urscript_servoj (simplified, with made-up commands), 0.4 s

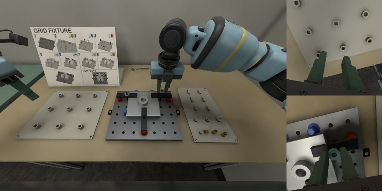R joints 127 24 -83 95 96 -99 72, 514 -84 90, -1 0 -100, -1 -100 0, 22. L joints 138 71 -82 114 106 -109 16, 425 365 159, 0 0 -100, -51 -86 0, 29. Torso joints 341. Base. Head 0 48. Camera 215 0 384, 67 0 -74, 0 -100 0
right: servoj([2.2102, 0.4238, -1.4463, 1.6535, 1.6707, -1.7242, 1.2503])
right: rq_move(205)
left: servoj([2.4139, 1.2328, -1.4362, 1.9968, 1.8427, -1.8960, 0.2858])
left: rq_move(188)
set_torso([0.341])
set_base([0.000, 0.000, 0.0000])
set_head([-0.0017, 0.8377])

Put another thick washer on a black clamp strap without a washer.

right: servoj([2.1971, 0.4308, -1.4750, 1.6637, 1.6582, -1.6920, 1.2494])
right: rq_move(228)
left: servoj([2.4112, 1.2336, -1.4378, 1.9977, 1.8410, -1.8935, 0.2853])
set_torso([0.342])
set_base([0.000, 0.000, 0.0001])
set_head([-0.0046, 0.8374])
